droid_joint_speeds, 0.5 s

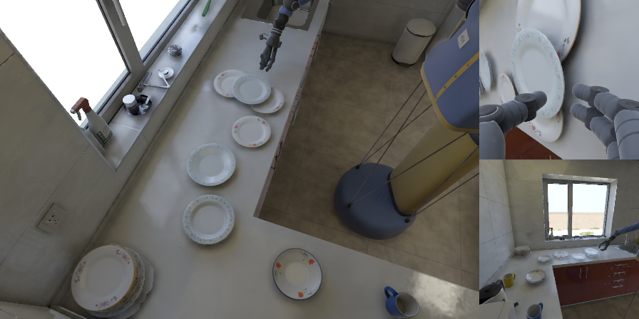R joints 76 63 -104 84 -29 24 -124, 844 -436 92, 32 60 -73, -36 -64 -68, 33, tips 0 -28 176, 15 27 178, -15 27 178. Torso joints 859. Base. Camera 898 881 1253, 4 -51 -86, -100 -5 -2

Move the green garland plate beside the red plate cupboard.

[-0.12, -0.10, 0.02, -0.15, 0.14, 0.11, -0.05, 0.78, 0.000, 0.000, 0.000, 0.000, 0.000, 0.000, 0.000, 0.000, 0.000, 0.000, 0.000, 0.000, 0.000]
